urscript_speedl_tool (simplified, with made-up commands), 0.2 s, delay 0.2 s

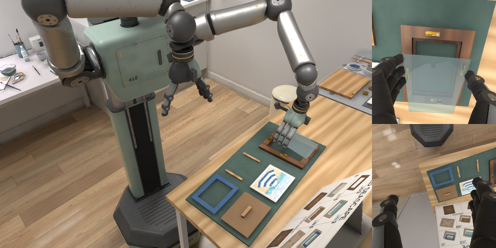R -28 503 724, 0 100 0, 84 0 54, 126, tips 0 -75 145, 23 74 147, 0 74 147, -23 74 147. L 382 827 911, -13 99 8, 68 3 73, 106, tips 0 65 145, 23 -58 147, 0 -58 147, -23 -59 147. Base. Camera 904, -4 63 78, 100 6 0

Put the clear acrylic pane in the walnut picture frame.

right: speedl(in_tool([0.000, 0.000, 0.000, 0.00, 0.00, 0.00]), a=5)
right: rq_move(0)
right: set_thumb([0.000, 0.000, 0.000])
right: set_index([0.000, 0.000, 0.000])
right: set_middle([0.000, 0.000, 0.000])
right: set_ring([0.000, 0.000, 0.000])
left: speedl(in_tool([0.011, 0.000, 0.006, 0.00, 0.00, 0.00]), a=5)
left: rq_move(71)
left: set_thumb([0.000, 0.000, 0.000])
left: set_index([0.000, 0.000, 0.000])
left: set_middle([0.000, 0.000, 0.000])
left: set_ring([0.000, 0.000, 0.000])
set_base([0.000, 0.000, 0.00])
